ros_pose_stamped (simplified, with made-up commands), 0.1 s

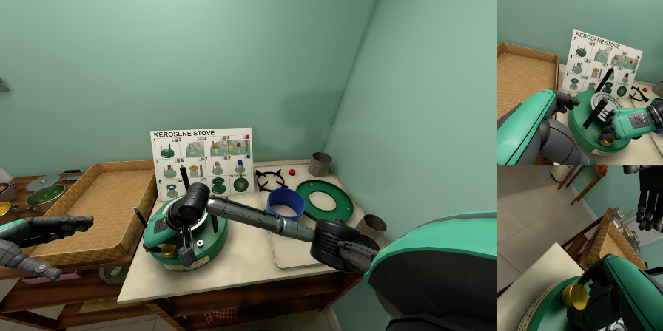R 401 69 106, 16 -3 -99, 18 98 0, 21, tips 14 22 124, 15 72 125, 6 44 70, -10 40 62, -21 40 56. L 400 219 241, -15 -79 -59, -99 11 10, 96, tips 15 12 123, 21 -106 124, 4 -106 125, -13 -107 122, -28 -104 102. Base. Head -23 35. Camera 108 -35 580, 72 -33 -61, -40 -92 2
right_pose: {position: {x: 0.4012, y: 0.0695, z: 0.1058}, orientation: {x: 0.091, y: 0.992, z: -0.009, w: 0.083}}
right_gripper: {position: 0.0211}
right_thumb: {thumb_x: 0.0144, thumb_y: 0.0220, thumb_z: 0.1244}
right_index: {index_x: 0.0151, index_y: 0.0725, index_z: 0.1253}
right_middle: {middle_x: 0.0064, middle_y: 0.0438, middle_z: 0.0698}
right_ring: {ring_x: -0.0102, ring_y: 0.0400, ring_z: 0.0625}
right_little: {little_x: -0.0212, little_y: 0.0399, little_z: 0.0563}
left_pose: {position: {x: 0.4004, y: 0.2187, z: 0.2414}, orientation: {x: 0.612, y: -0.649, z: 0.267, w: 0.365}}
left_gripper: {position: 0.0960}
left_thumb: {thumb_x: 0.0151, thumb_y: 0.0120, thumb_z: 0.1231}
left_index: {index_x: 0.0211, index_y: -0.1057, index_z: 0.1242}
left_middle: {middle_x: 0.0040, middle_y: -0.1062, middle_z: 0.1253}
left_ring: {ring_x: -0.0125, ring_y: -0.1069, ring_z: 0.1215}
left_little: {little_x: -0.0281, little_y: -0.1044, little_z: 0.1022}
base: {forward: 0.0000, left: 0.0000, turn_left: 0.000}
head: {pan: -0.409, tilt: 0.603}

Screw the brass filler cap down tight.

right_pose: {position: {x: 0.4009, y: 0.0714, z: 0.1055}, orientation: {x: 0.341, y: 0.936, z: -0.029, w: 0.078}}
right_gripper: {position: 0.0064}
right_thumb: {thumb_x: 0.0175, thumb_y: 0.0439, thumb_z: 0.1184}
right_index: {index_x: 0.0184, index_y: 0.0498, index_z: 0.1195}
right_middle: {middle_x: 0.0064, middle_y: 0.0438, middle_z: 0.0668}
right_ring: {ring_x: -0.0103, ring_y: 0.0400, ring_z: 0.0595}
right_little: {little_x: -0.0203, little_y: 0.0407, little_z: 0.0548}
left_pose: {position: {x: 0.4004, y: 0.2186, z: 0.2414}, orientation: {x: 0.612, y: -0.649, z: 0.267, w: 0.365}}
base: {forward: 0.0001, left: -0.0001, turn_left: 0.000}
